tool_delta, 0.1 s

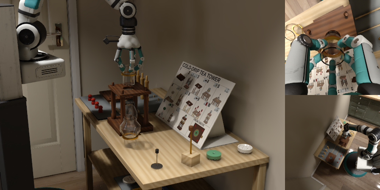R -61 432 1703, 0 100 -1, 82 1 57, 47, tips 0 -31 145, 30 -10 145, 18 26 145, -19 25 145, -30 -10 145. Base. Camera 715, 0 31 95, 100 0 0

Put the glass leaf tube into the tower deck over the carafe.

R500500510499501500485t500521490i471512483m480475482r519474482l531511481 B500500500
